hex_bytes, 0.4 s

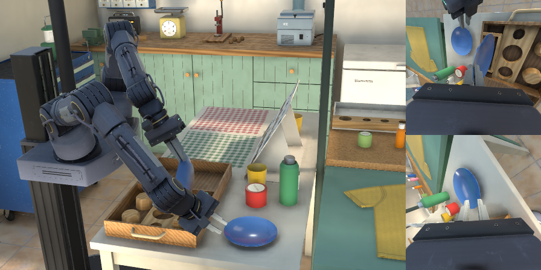R 17 765 1171, 58 71 40, -59 71 -39, 18. L -87 616 1313, 48 86 -15, -83 50 23, 3. Base. Camera 844, -2 38 92, 100 4 0

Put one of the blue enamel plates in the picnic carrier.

800800800800800800D517F88438658257FB7E3FFF800800800
